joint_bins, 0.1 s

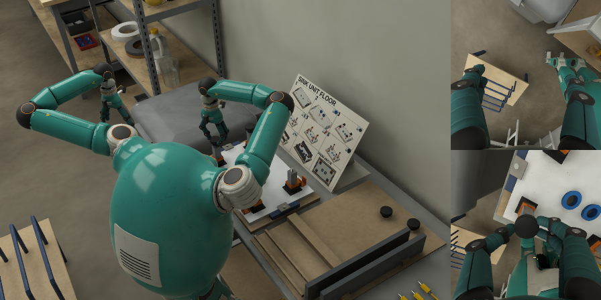R joints 115 24 -79 92 -75 85 0, 367 98 1019, -1 0 -100, 3 -100 0, 32, tips 0 -25 145, 12 24 146, -12 24 146. L joints 101 135 -79 131 -66 93 -71, 221 454 1075, 0 0 -100, 0 -100 0, 126, tips 0 75 145, 12 -74 147, -12 -74 147. Torso joints 473. Base. Camera -770 -807 2158, 61 46 -64, 54 -84 -9

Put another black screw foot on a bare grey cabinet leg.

128 128 128 128 128 128 128 36 128 128 128 128 128 128 128 128 128 128 128 128 128 128 128 128 255 128 128 128 128 128 128 128 128 128 128 128 128 128
